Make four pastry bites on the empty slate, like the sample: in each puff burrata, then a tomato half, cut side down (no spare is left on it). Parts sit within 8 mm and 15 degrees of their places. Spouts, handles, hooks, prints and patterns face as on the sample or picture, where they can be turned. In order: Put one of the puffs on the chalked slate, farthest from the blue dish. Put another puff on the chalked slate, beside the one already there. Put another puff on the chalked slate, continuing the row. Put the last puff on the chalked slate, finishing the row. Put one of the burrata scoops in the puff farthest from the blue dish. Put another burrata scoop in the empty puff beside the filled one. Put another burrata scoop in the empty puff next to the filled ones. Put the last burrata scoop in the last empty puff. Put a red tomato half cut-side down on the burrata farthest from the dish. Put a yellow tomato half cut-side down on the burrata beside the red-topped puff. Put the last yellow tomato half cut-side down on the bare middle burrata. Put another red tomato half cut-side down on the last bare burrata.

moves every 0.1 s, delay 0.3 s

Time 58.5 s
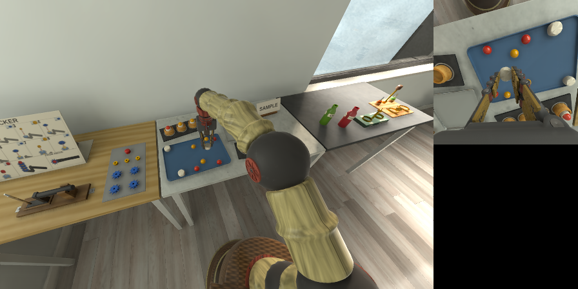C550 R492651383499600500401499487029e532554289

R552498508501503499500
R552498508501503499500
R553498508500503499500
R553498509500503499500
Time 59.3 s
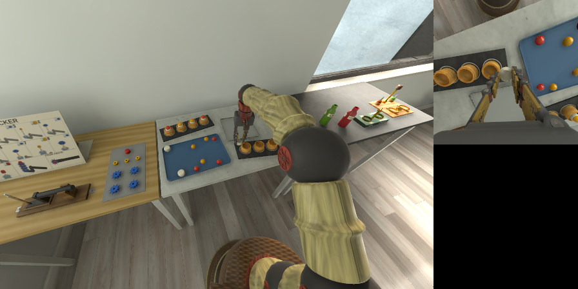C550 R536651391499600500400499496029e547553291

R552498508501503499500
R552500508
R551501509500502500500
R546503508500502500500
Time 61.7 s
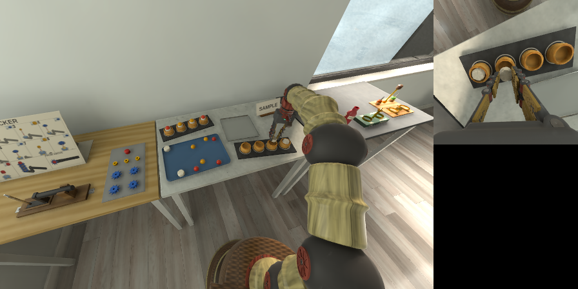C550 R586656401500600500400500504029e565561302

R500512497
R500507498501500500509
R501503498
hold
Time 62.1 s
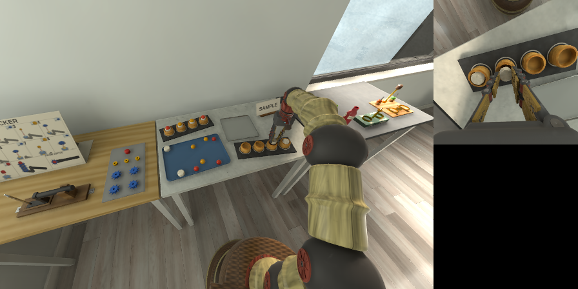C550 R586660400500600500400500504029e565561301

R500499499
hold
hold
hold
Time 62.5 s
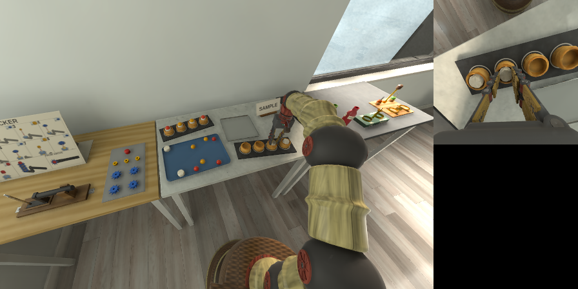C550 R586662399500600500400500504029e565561301

hold
hold
R500493498
R499487498500500500505
R490480495
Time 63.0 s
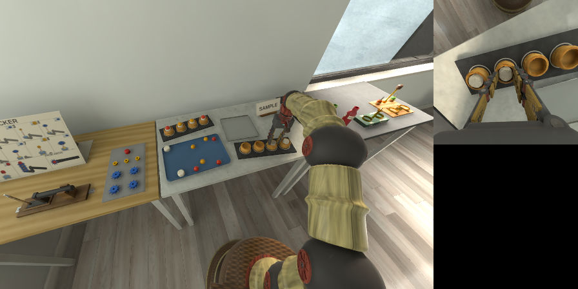C550 R586662399500600500400500504038e565561301

R477478490500499500500
R463482485500498500500
R454490482500498500500
R450496481499497500500
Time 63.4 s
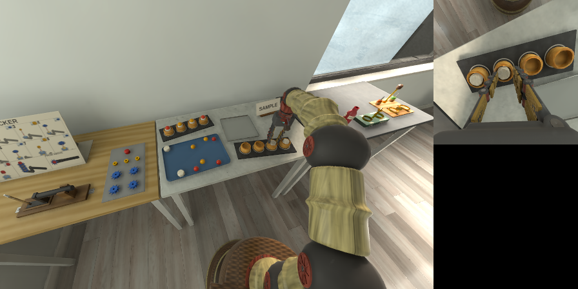C550 R583657398500600500400500504038e564560299

R449498481499497500500
R449499480500497501500
R450499479500496501500
R450498479500496501500
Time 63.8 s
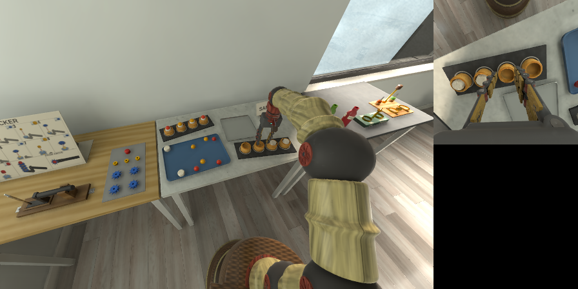C550 R564653391501600500400501500043e557554291

R450498480499496501500
R450498480499495501500
R450498480500495501500
R450499480500496501500
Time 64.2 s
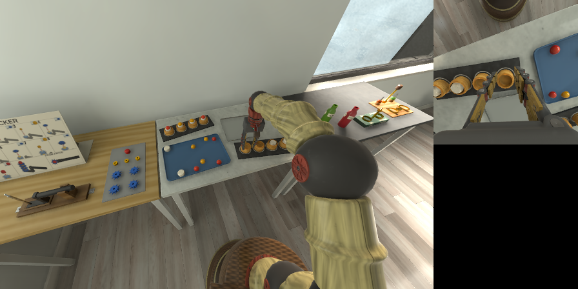C550 R542653382501600501400501495043e550550284

R450498480499496501500
R450499480499495501500
R450499481500495501500
R450498480500495501500
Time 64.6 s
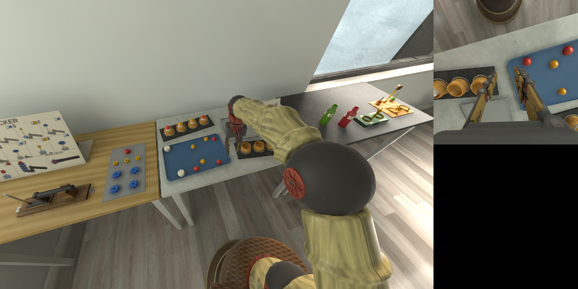C550 R521653374501600501401501488043e544549278

R450498480500496501500
R450498480499496501500
R450499480499496501500
R450499480500496501500
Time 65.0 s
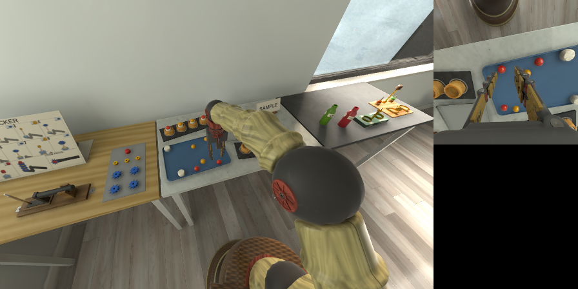C550 R499653366501600501402501481043e538548275

R450498480500496502500
R450500480500496502500
R453506481500497501500
R460513484500498501500
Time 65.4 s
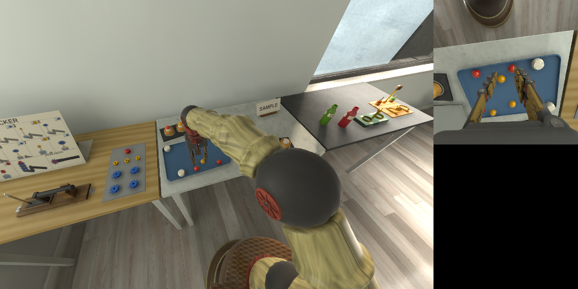C550 R477654357501600500403501475043e531548274

R469517487
R483516492499499501500
R494512496
R499505499
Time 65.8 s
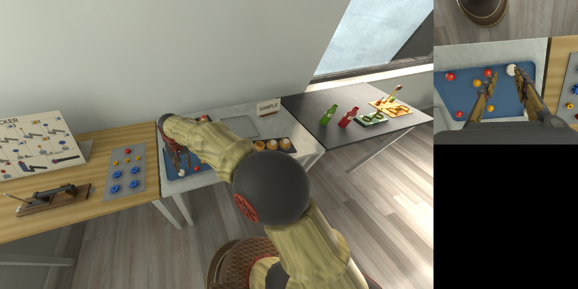C550 R459658350501600501404501471043e523550275

R501501499
hold
hold
hold
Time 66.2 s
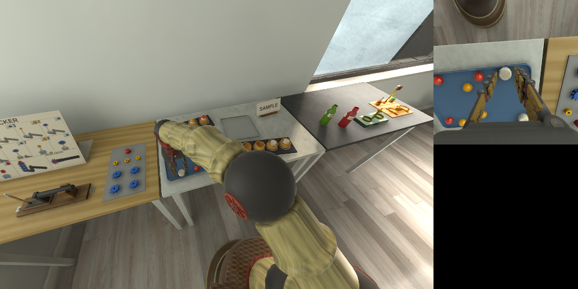C550 R455663348500600500404500471043e520553277

R501498499
hold
R502498499
hold
R501498499
Re501512499
hold
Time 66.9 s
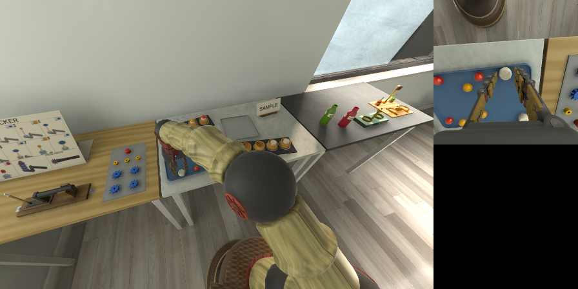C550 R456663349500600500404500471043e520553277

R501501500
R500505504
R500509505
R500510503
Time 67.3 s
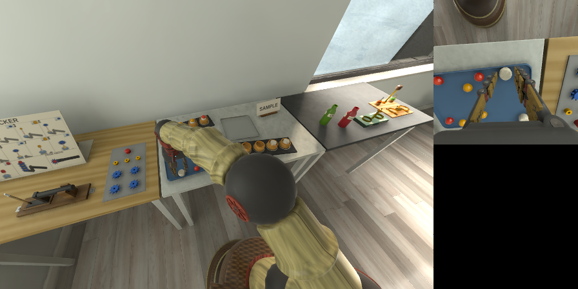C550 R456663349500600500404500471043e520554276

R501508499
hold
hold
hold
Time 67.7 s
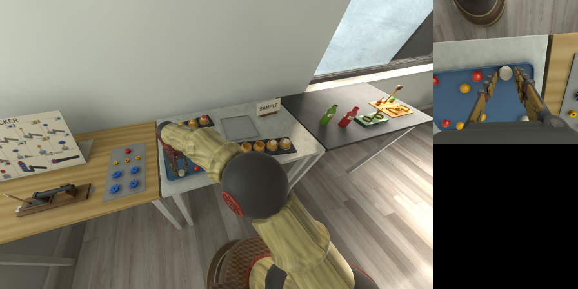C550 R455667350500600499404500471043e519556278

R501499500501500500483
hold
R500499499
hold
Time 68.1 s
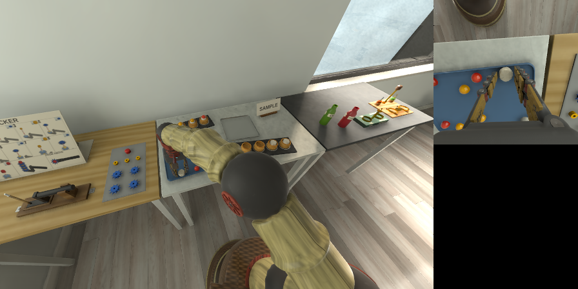C550 R455668350500600500404500471043e519556279

hold
hold
hold
hold
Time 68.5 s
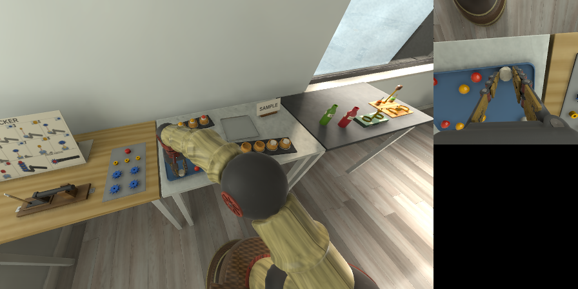C550 R455668350500600500404500471031e519556279

hold
hold
R501493499
R502486499
R504475500
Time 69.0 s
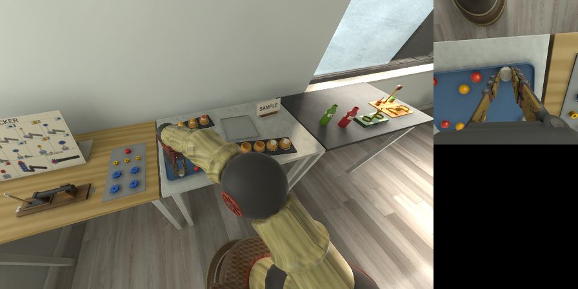C550 R455668350500600500404500471029e519556278

R509468502
R521465508500501500500
R534470513499502500500
R543480517500502500500
